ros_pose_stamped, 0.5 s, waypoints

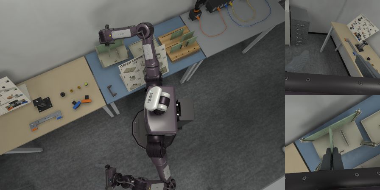R 416 -604 1068, 6 -31 -95, -100 -2 -6, 3. L 427 371 1179, 90 -13 -42, 2 -95 33, 110. Base. Camera 173 215 2406, -2 -27 -96, -100 1 2
right_pose: {position: {x: 0.4163, y: -0.6044, z: 1.0678}, orientation: {x: 0.703, y: -0.693, z: 0.133, w: 0.091}}
right_gripper: {position: 0.0033}
left_pose: {position: {x: 0.4274, y: 0.3713, z: 1.1792}, orientation: {x: 0.836, y: 0.095, z: 0.523, w: 0.135}}
left_gripper: {position: 0.1100}
base: {forward: 0.0000, left: 0.0000, turn_left: 0.000}

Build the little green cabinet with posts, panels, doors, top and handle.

right_pose: {position: {x: 0.5272, y: -0.5806, z: 1.0741}, orientation: {x: 0.817, y: -0.550, z: 0.144, w: 0.098}}
right_gripper: {position: 0.0000}
left_pose: {position: {x: 0.4268, y: 0.3716, z: 1.1792}, orientation: {x: 0.836, y: 0.095, z: 0.523, w: 0.136}}
base: {forward: 0.0001, left: 0.0000, turn_left: 0.000}
